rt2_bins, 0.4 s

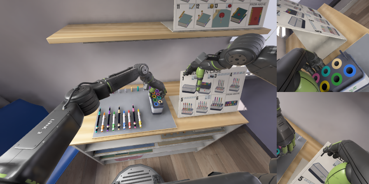R 443 -321 274, 1 0 -100, 100 1 1, 96, tips 15 -12 123, 21 106 124, 4 106 125, -13 107 122, -28 104 102. L 505 -184 106, 0 0 -100, 8 100 0, 50, tips 15 -14 124, 20 -80 125, 4 -80 125, -13 -80 122, -28 -75 109. Base. Camera 103 -14 585, 69 -9 -72, -13 -99 0

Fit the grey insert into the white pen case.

0 128 128 128 128 128 128 0 128 128 128 128 128 128 128 128 128 128 128 128 128 128 128 126 121 128 128 128 128 160 128 130 129 128 127 129 128 128 128 128 128 128 128 128 128 128 128 128
